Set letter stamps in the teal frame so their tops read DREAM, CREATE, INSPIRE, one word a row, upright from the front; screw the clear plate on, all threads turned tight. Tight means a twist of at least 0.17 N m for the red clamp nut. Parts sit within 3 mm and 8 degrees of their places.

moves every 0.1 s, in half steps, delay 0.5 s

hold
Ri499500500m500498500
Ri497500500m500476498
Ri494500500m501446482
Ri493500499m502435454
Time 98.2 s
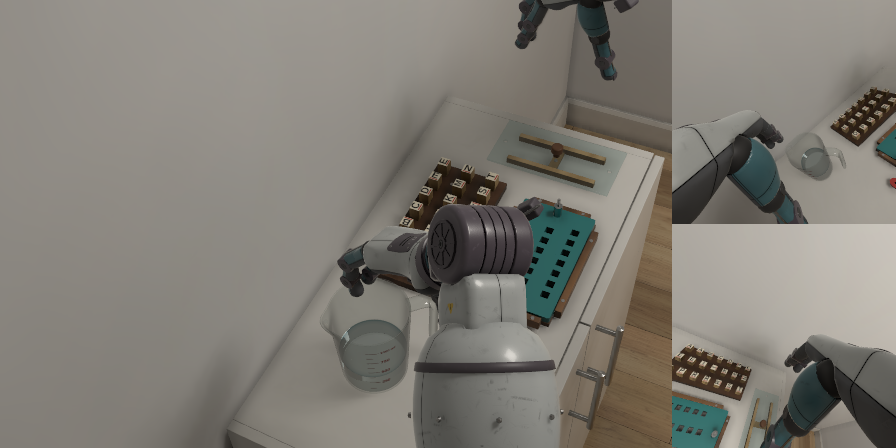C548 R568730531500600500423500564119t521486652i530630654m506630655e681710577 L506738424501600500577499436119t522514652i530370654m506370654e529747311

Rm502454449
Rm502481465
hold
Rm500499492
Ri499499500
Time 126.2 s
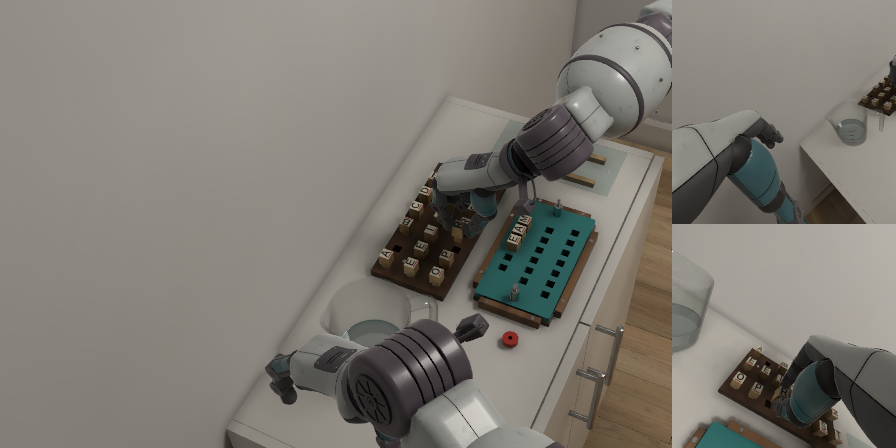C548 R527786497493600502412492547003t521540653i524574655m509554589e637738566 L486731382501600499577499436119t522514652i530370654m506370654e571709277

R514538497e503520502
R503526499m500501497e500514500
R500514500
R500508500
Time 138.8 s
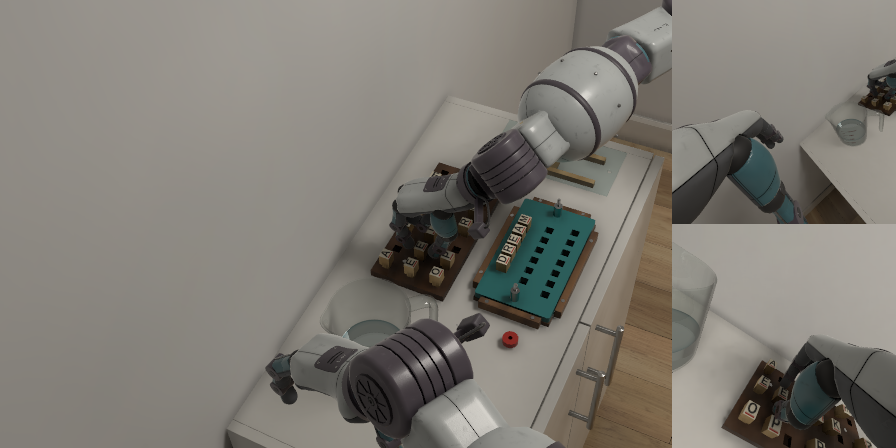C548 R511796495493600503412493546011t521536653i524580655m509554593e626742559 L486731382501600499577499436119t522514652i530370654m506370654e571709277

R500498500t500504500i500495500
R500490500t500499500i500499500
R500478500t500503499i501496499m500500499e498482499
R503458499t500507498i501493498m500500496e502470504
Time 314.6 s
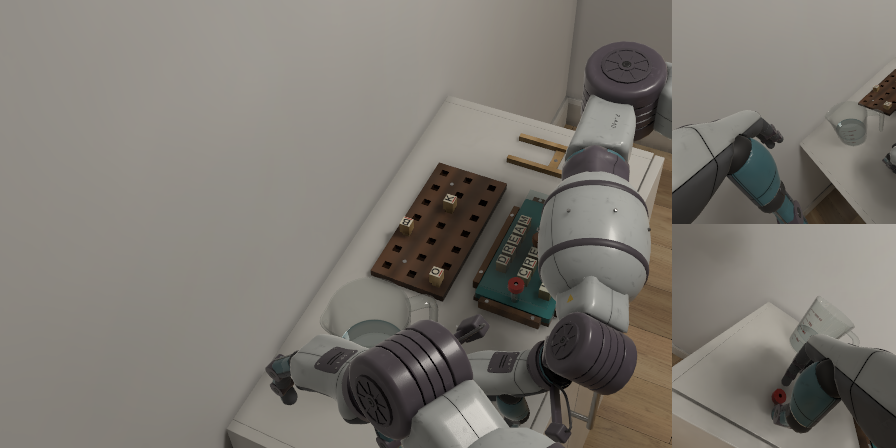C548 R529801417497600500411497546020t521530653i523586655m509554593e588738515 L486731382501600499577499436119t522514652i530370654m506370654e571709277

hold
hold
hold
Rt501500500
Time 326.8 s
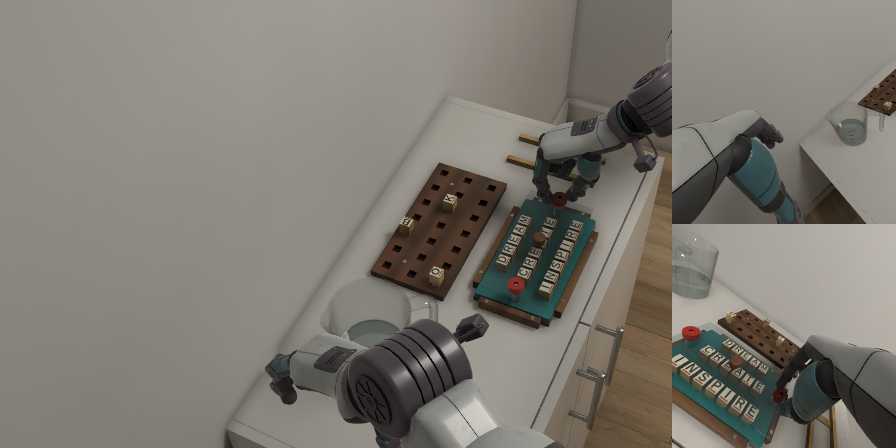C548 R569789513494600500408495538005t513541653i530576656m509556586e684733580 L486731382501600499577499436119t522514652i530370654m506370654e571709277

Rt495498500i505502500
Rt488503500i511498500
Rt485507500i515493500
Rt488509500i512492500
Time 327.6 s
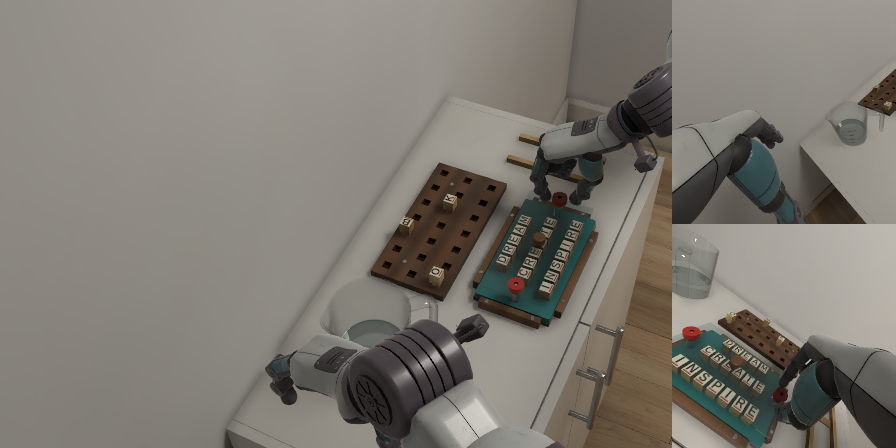C548 R569789513494600500408495538013t515535654i530581655m509556586e684733580 L486731382501600499577499436119t522514652i530370654m506370654e571709277

Rt509504500i495492498
Rt510504499i495493497
Rt510504499i494492497
Rt511505498i494492496
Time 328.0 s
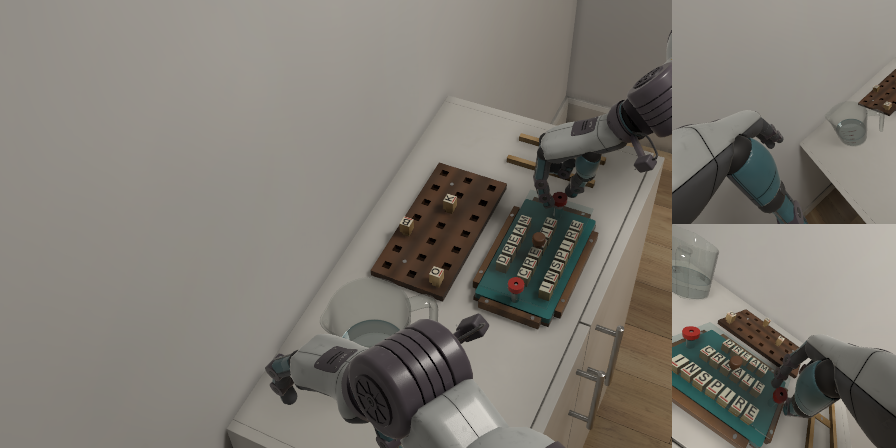C548 R569789513494600500408495538000t506546653i540572655m509556586e684733580 L486731382501600499577499436119t522514652i530370654m506370654e571709277

Rt511506498i493492496
Rt511507497i494491496
Rt511508497i495491497
Ri497490497
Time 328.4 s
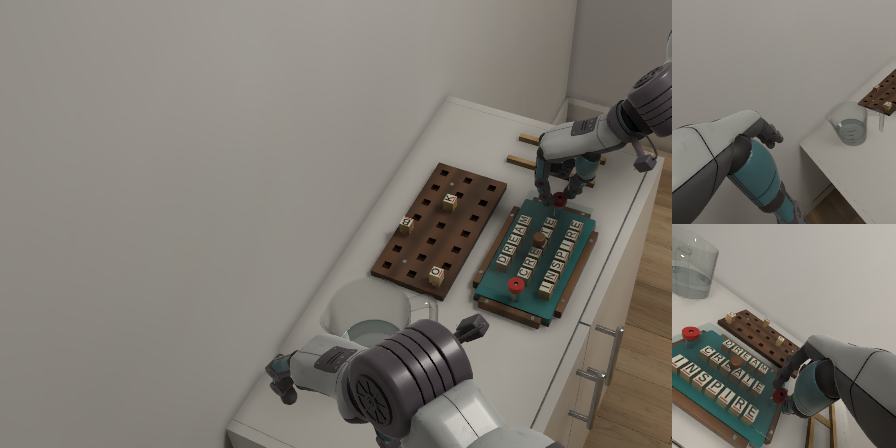C548 R569789513494600500408494538000t509545653i536573656m509556586e684733580 L486731382501600499577499436119t522514652i530370654m506370654e571709277

Rt503499500i497500500
Rt502496500i499503500
Rt501495500i500505500
Rt498497500i503503500
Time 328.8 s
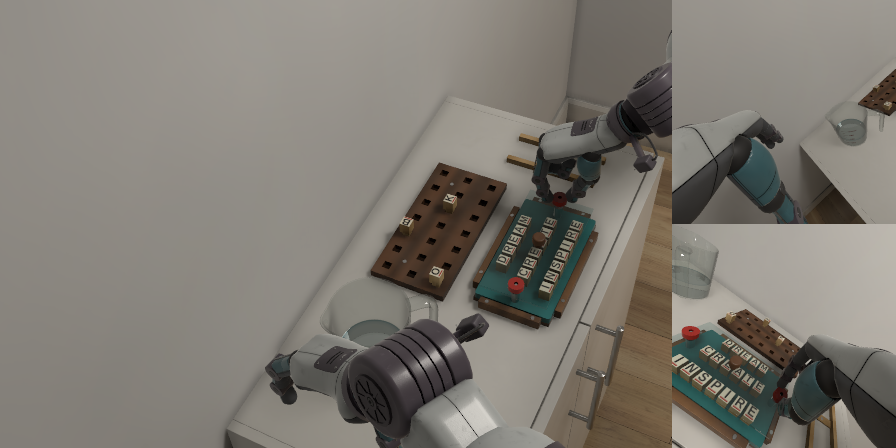C548 R569789513494600500408495538005t516540653i528576655m509556586e684733580 L486731382501600499577499436119t522514652i530370654m506370654e571709277

Rt491500500i509500500
Rt485505500i513495500
Rt485509500i513492500
Rt492509500i507492500
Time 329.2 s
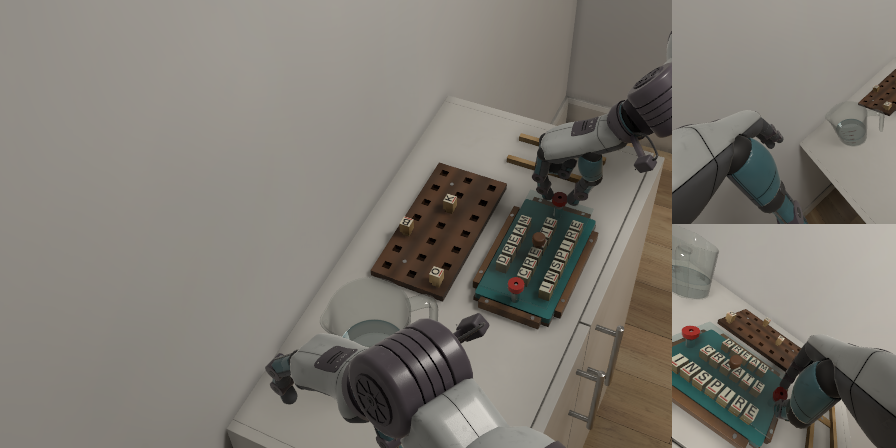C548 R569789513494600500408495538010t520537653i524578655m509556586e684733580 L486731382501600499577499436119t522514652i530370654m506370654e571709277

Rt501510499i500491498
Rt508511499i495489497
Rt509510499i494489497
Rt509504500i495493498
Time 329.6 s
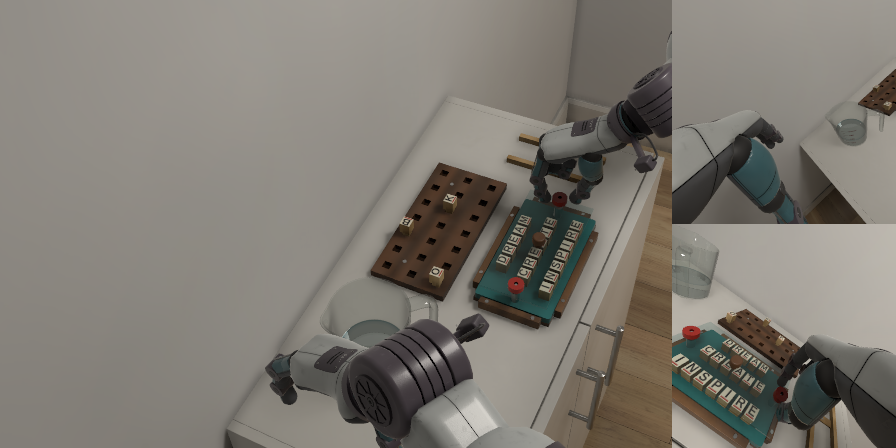C548 R569789513494600500408495538012t512535653i533579655m509556586e684733580 L486731382501600499577499436119t522514652i530370654m506370654e571709277

Ri495493498
Rt510504499i495494497
Rt510504499i494493497
Rt511505498i493493496
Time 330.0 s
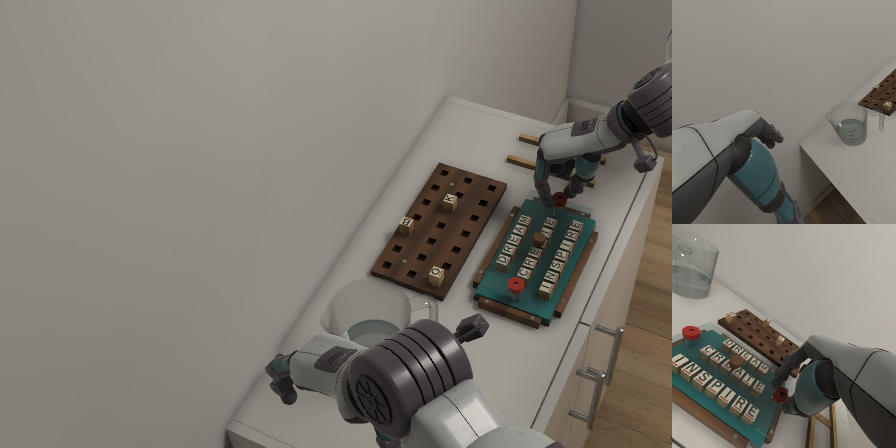C548 R569789513494600500408495538000t507547653i539570655m509556586e684733580 L486731382501600499577499436119t522514652i530370654m506370654e571709277

Rt512506498i493492497
Rt512508497i494492496
Rt511509497i496491497
Rt509510497
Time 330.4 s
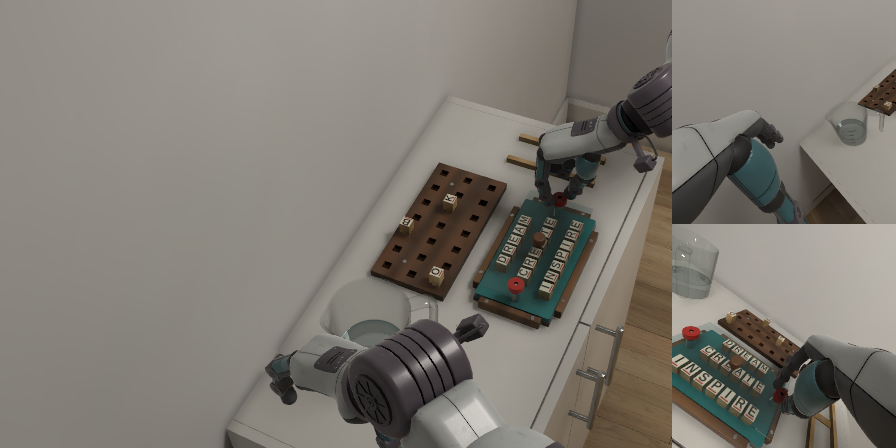C548 R569789513494600500408495538000t509545653i536572656m509556586e684733580 L486731382501600499577499436119t522514652i530370654m506370654e571709277

Rt503498500i499502500
Rt501495500i500505500
Rt499495500i501504500
Rt494498500i507501500
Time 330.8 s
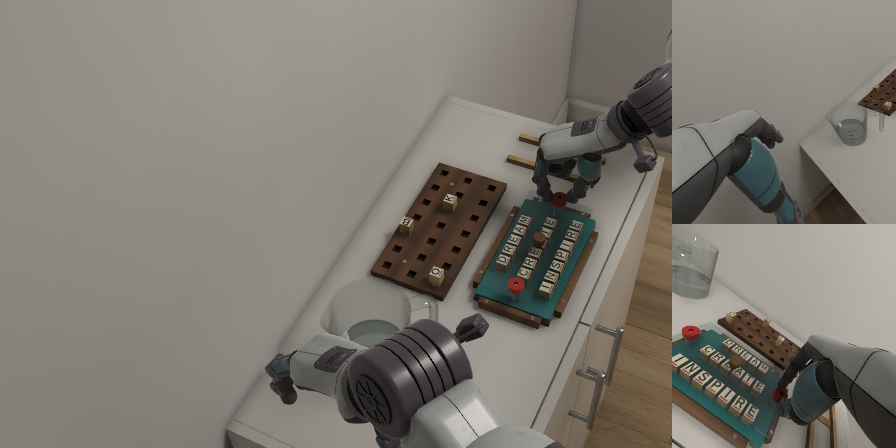C548 R569789513494600500408495538006t516539653i527576655m509556586e684733580 L486731382501600499577499436119t522514652i530370654m506370654e571709277

Rt487503500i512497500
Rt485508500i514493500
Rt489509500i509492500
Rt498509499i503492499
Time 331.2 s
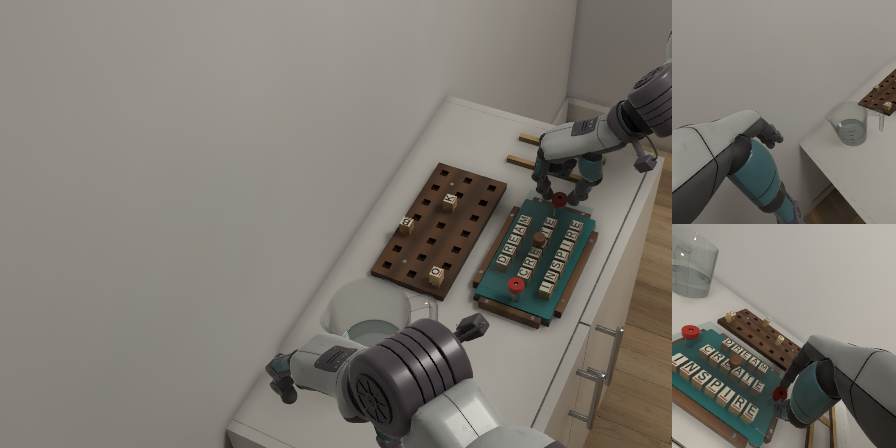C548 R569789513494600500408495538011t521536653i524579655m509556586e684733580 L486731382501600499577499436119t522514652i530370654m506370654e571709277

Rt506510499i497490498
Rt509511499i494489497
Rt509505500i494492498
hold
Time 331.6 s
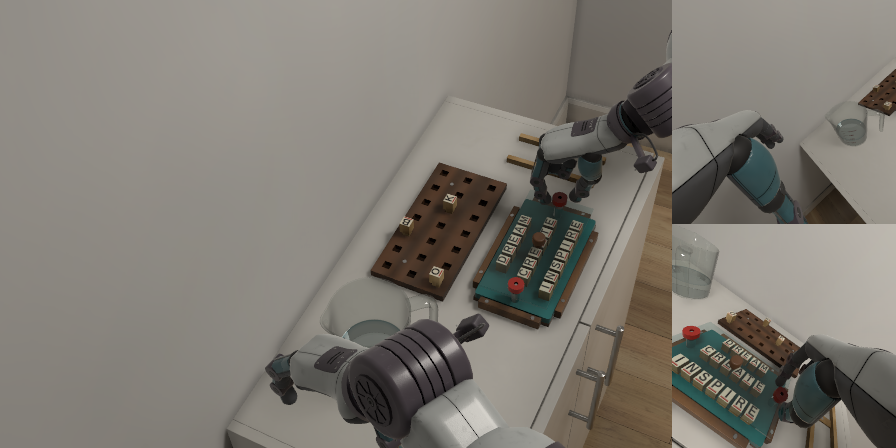C548 R569789513494600500408495538009t508537654i536578655m509556586e684733580 L486731382501600499577499436119t522514652i530370654m506370654e571709277

Rt510504499i495493497
Rt510504499i494492497
Rt511505498i493492496
Rt511506498i493492496
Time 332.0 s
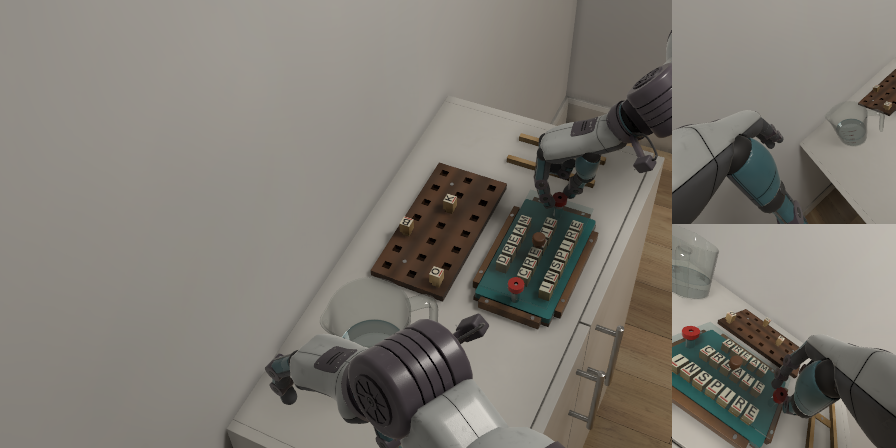C548 R569789513494600500408495538000t507546653i539571655m509556586e684733580 L486731382501600499577499436119t522514652i530370654m506370654e571709277

Rt511507497i494491496
Rt511508497i496490497
Ri497490497
Rt503499500i498501500
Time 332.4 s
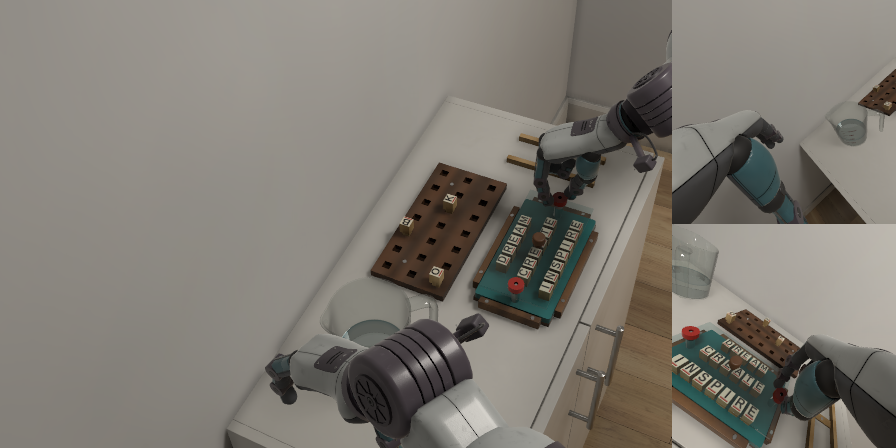C548 R569789513494600500408494538001t510544653i535574656m509556586e684733580 L486731382501600499577499436119t522514652i530370654m506370654e571709277

Rt501496500i499504500
Rt500495500i500504500
Rt496497500i504502500
Rt489501500i510499500
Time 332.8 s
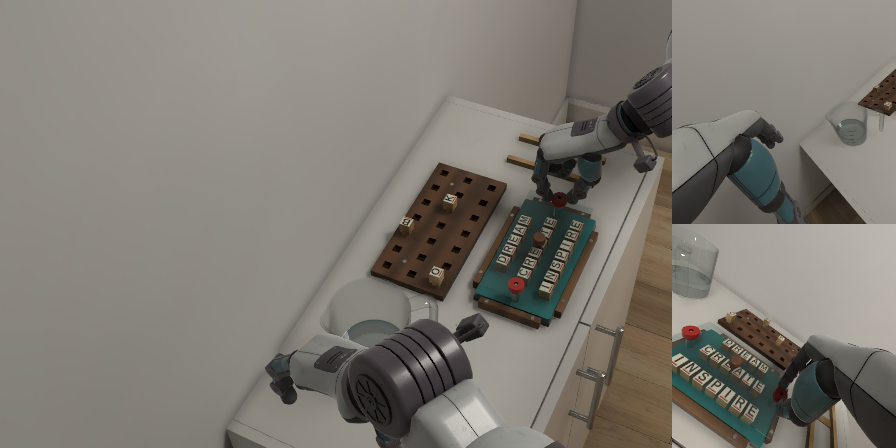C548 R569789513494600500408495538007t519539653i526577655m509556586e684733580 L486731382501600499577499436119t522514652i530370654m506370654e571709277

Rt485506500i514494500
Rt487509500i513492500
Rt495509500i506492499
Rt503510499i499491498
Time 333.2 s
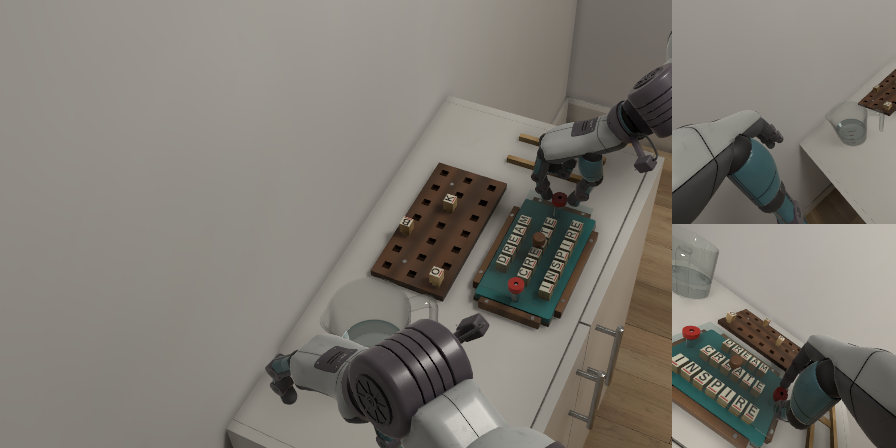C548 R569789513494600500408495538012t521535653i524580655m509556586e684733580 L486731382501600499577499436119t522514652i530370654m506370654e571709277

Rt508511499i494489497
Rt509506500i494492498
Rt508504500
Rt509504500i495493498
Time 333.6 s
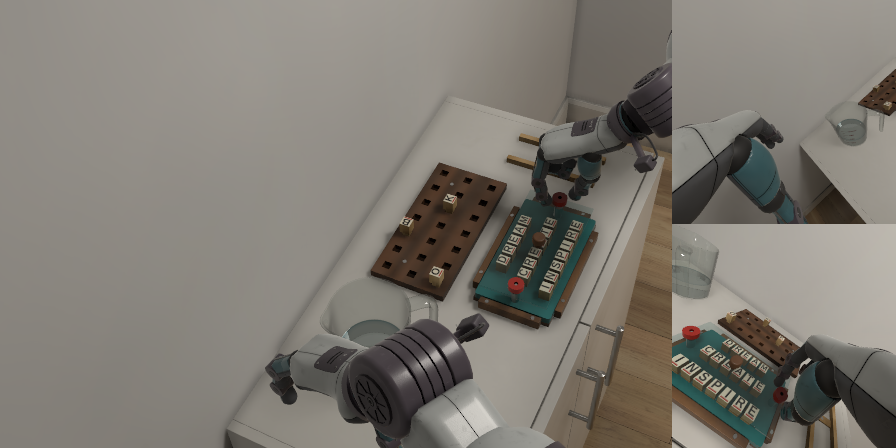C548 R569789513494600500408495538006t506539653i539576656m509556586e684733580 L486731382501600499577499436119t522514652i530370654m506370654e571709277

Rt510504499i495493497
Rt510505498i494493497
Rt511506497i493493496
Rt512507497i494492496
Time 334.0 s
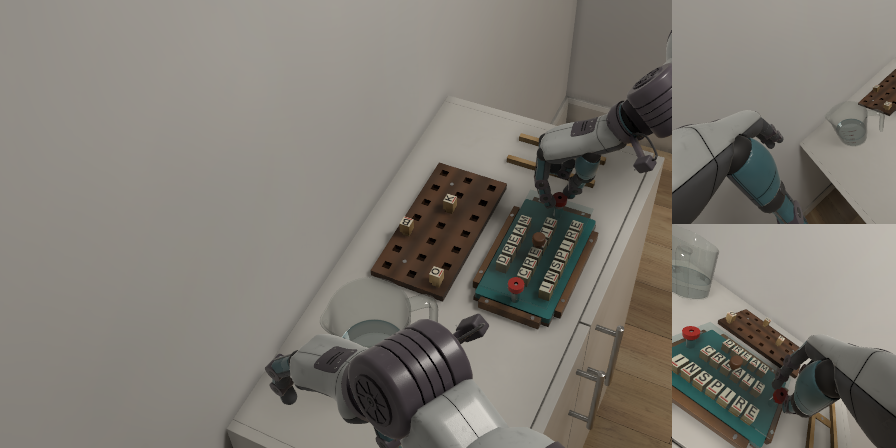C548 R569789513494600500408495538000t508546653i538570655m509556586e684733580 L486731382501600499577499436119t522514652i530370654m506370654e571709277

Rt511508498i494491497
Rt510510497
Rt505499500i497500500
Rt502497500i499502500
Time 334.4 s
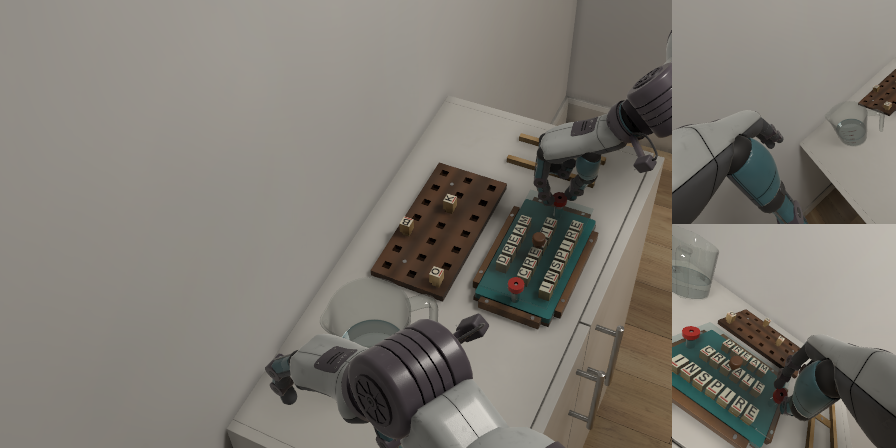C548 R569789513494600500408495538001t511543653i534574656m509556586e684733580 L486731382501600499577499436119t522514652i530370654m506370654e571709277

Rt501495500i500505500
Rt499497500i502503500
Rt493500500i508501500
Rt487505500i513496500
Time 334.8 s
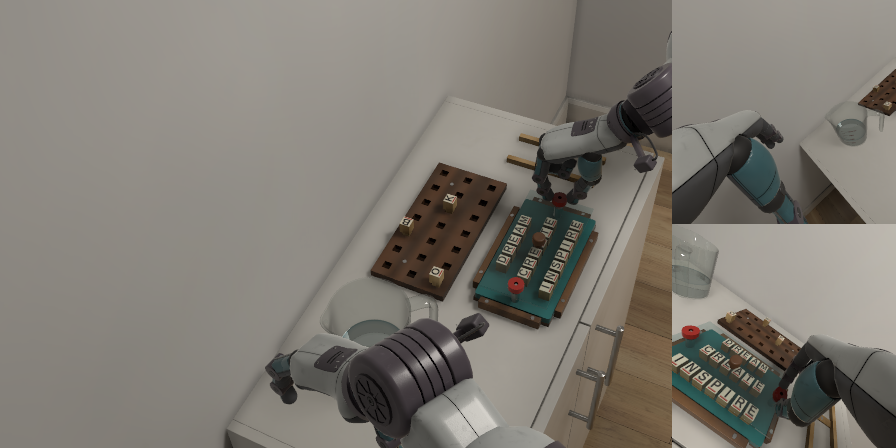C548 R569789513494600500408495538007t519539653i525577655m509556586e684733580 L486731382501600499577499436119t522514652i530370654m506370654e571709277

Rt485509500i514492500
Rt490509499i508492499
Rt499509499i501491498
Rt507510499i496490498
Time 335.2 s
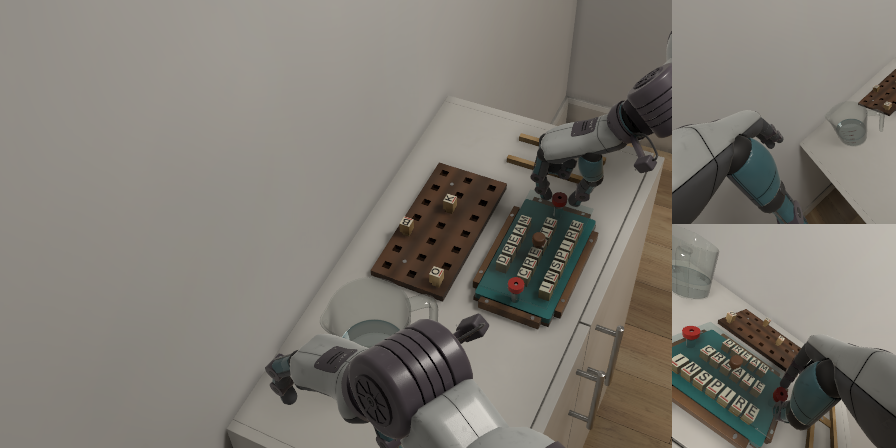C548 R569789513494600500408495538014t520534653i524581655m509556586e684733580 L486731382501600499577499436119t522514652i530370654m506370654e571709277

Rt510510499i494489497
Rt509505500i494492498
Rt509504500
Rt510504499i495493497
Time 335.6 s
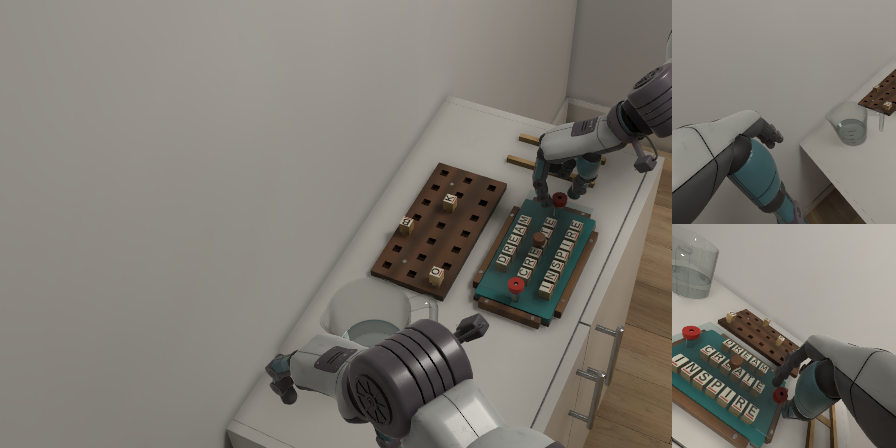C548 R569789513494600500408495538003t504541653i540574655m509556586e684733580 L486731382501600499577499436119t522514652i530370654m506370654e571709277

Rt511504499i494493497
Rt511505498i493493496
Rt512506498i493492496
Rt511507497i494491496
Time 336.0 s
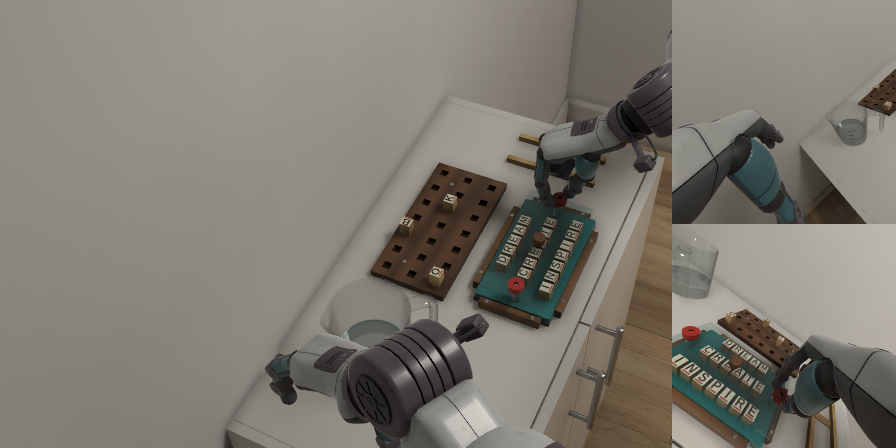C548 R569789513494600500408495538000t507547653i538571655m509556586e684733580 L486731382501600499577499436119t522514652i530370654m506370654e571709277

Rt510508497i495490497
Rt509510497
Rt503498500i499501500
Rt501495500i500504500
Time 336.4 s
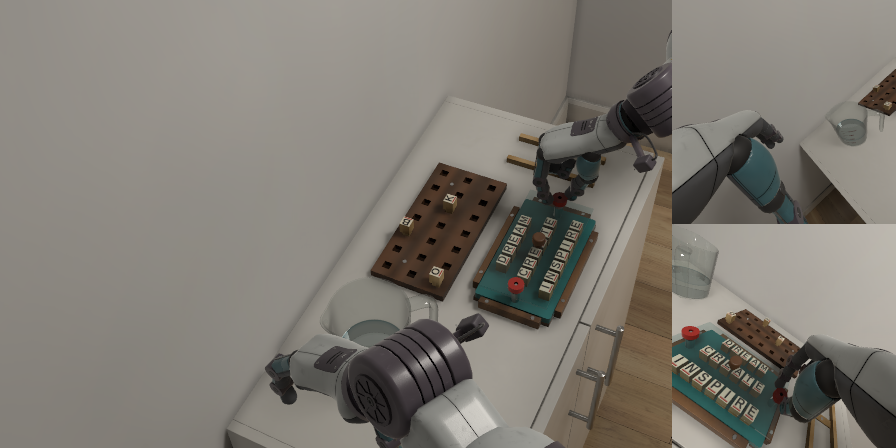C548 R569789513494600500408494538003t512542653i532575656m509556586e684733580 L486731382501600499577499436119t522514652i530370654m506370654e571709277

Rt499495500i501504500
Rt494498500i505502500
Rt488502500i511498500
Rt485507500i514493500
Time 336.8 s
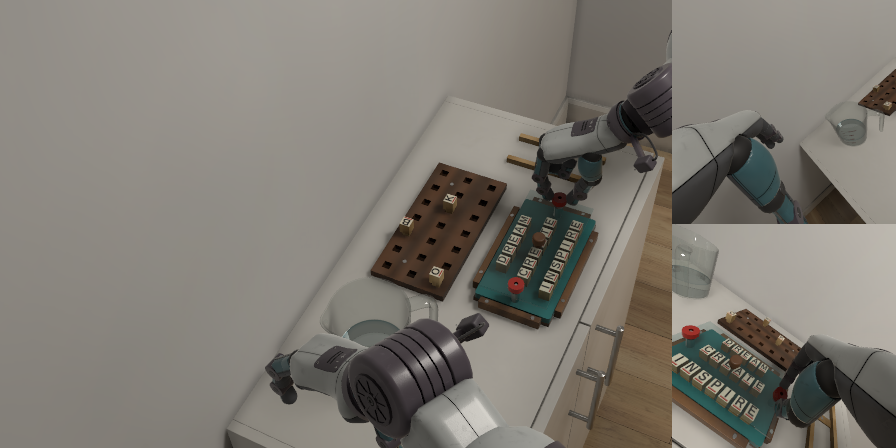C548 R569789513494600500408495538007t520539653i524577655m509556586e684733580 L486731382501600499577499436119t522514652i530370654m506370654e571709277

Rt488509500i512492500
Rt496509500i504492499
Rt504510499i497491498
Rt509511499i494489497
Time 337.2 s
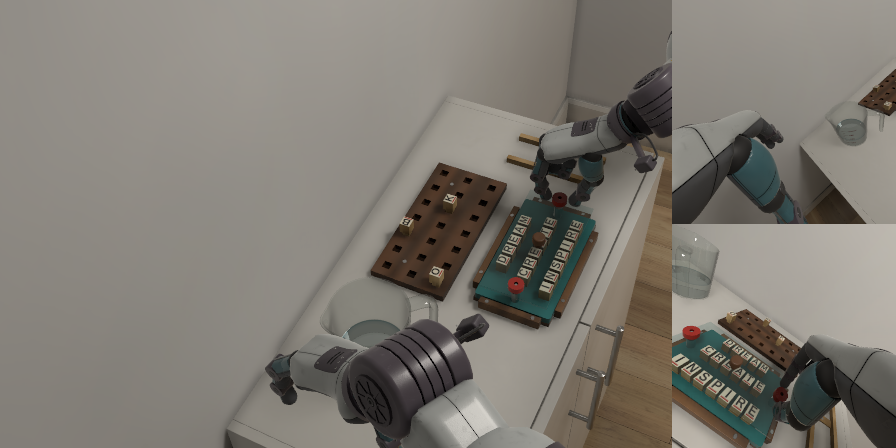C548 R569789513494600500408495538014t519534653i526581655m509556586e684733580 L486731382501600499577499436119t522514652i530370654m506370654e571709277

Rt510506500i495492498
Ri495493498
Rt509504499
R500502500t509504499i494493497
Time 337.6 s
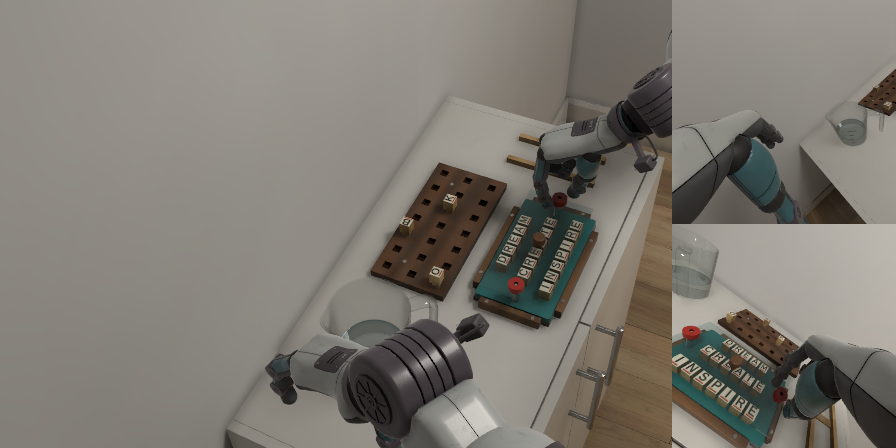C548 R569789513494600500408495538001t504542653i541573655m509556586e684733580 L486731382501600499577499436119t522514652i530370654m506370654e571709277

Rt511505498i494493497
Rt511506498i493493497
Rt512507497i494492496
Rt512508497i495492496
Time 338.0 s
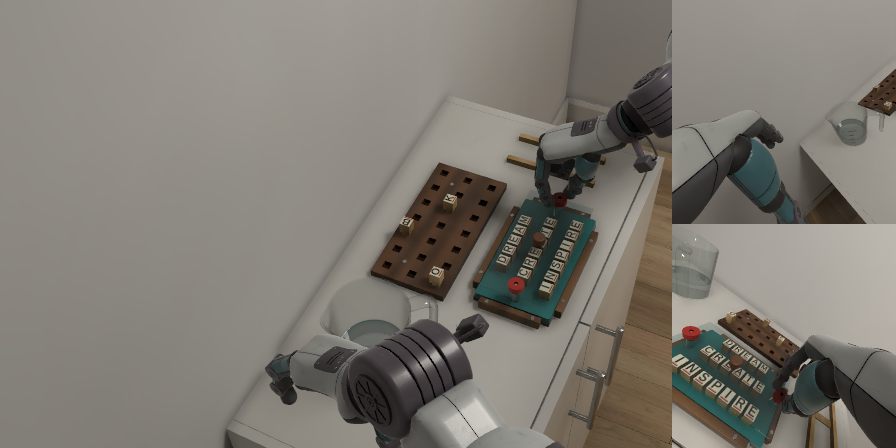C548 R569789513494600500408495538000t508546654i537571655m509556586e684733580 L486731382501600499577499436119t522514652i530370654m506370654e571709277

Rt511510497i497491497
Rt505499500i497501500
Rt502497500i498504500
Rt501495500i499505500
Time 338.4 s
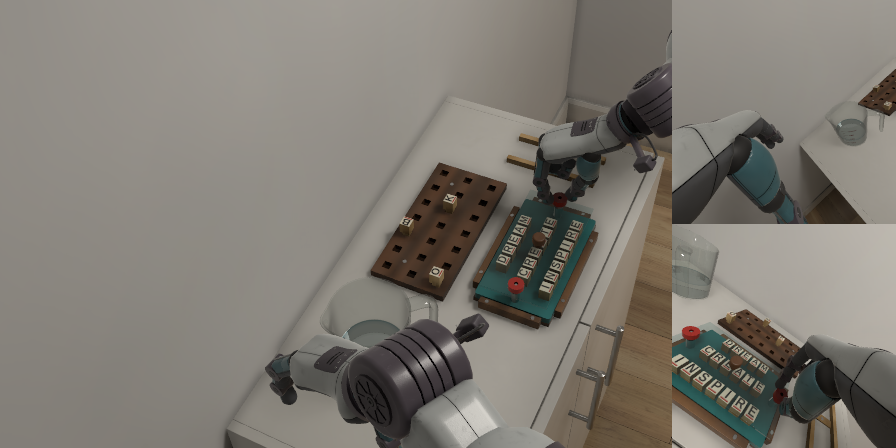C548 R569789513494600500408495538004t512541653i531575656m509556586e684733580 L486731382501600499577499436119t522514652i530370654m506370654e571709277

Rt498497500i503503500
Rt491501500i509499500
Rt486506500i514495500
Rt486509500i514492500
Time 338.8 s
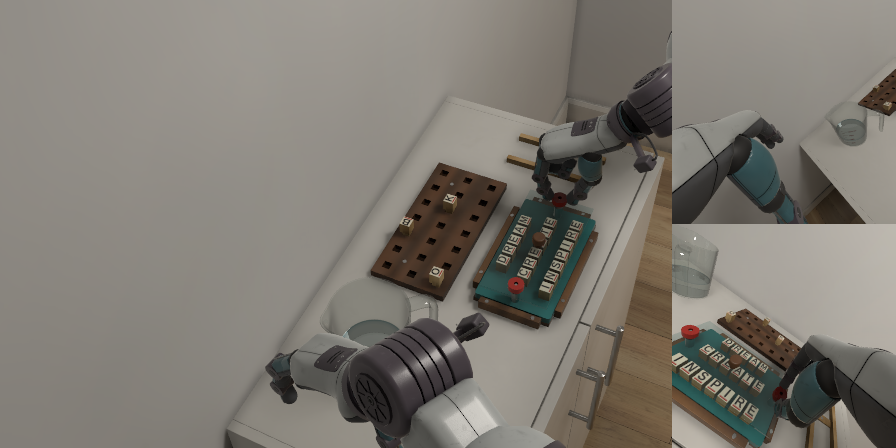C548 R569789513494600500408495538008t520538653i524577655m509556586e684733580 L486731382501600499577499436119t522514652i530370654m506370654e571709277

Rt492509500i507492500
Rt501509500i500491499
Rt508510499i495489497
Rt509510499i493489497
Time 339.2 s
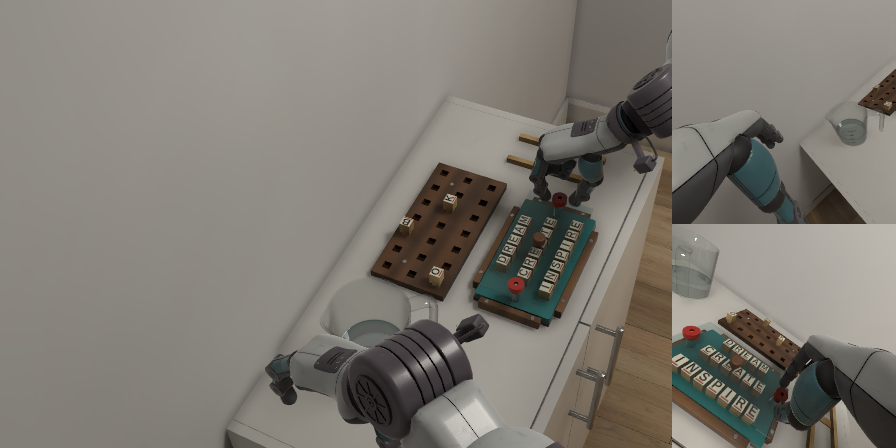C548 R569789513494600500408495538014t517534653i528581655m509556586e684733580 L486731382501600499577499436119t522514652i530370654m506370654e571709277

Rt509505500i494492498
Rt510504499i495493497
Rt510504499i495493497
Rt511505498i494493496
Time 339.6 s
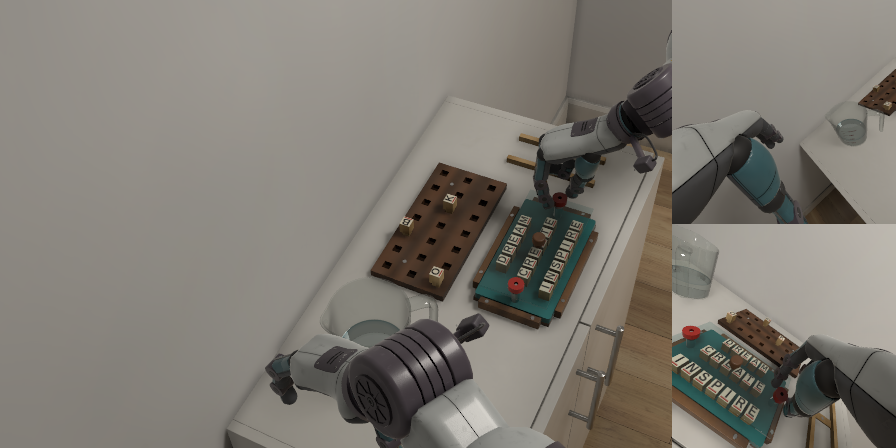C548 R569789513494600500408495538000t505545654i540572655m509556586e684733580 L486731382501600499577499436119t522514652i530370654m506370654e571709277

Rt511505498i493492496
Rt512506498i494492497
Rt512508498i495491497
Rt510509497i496490497
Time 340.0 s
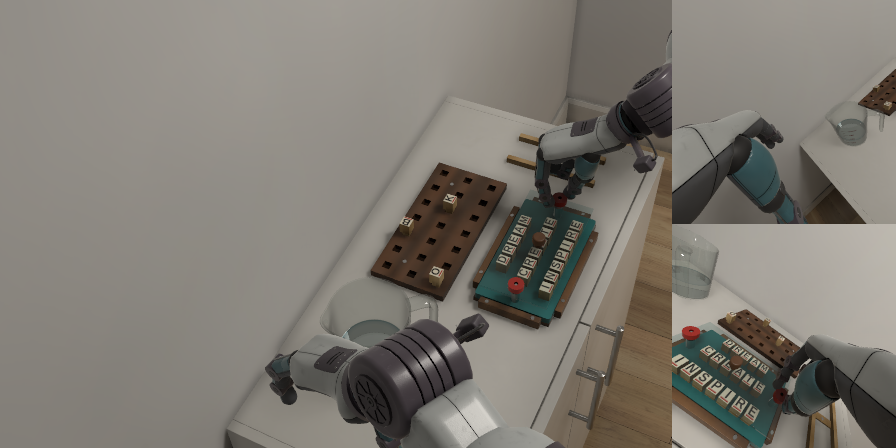C548 R569789513494600500408494538000t508545654i536572656m509556586e684733580 L486731382501600499577499436119t522514652i530370654m506370654e571709277

Rt508510497
Rt502498499i498502499
Rt501495500i500505500
Rt499496500i501504500
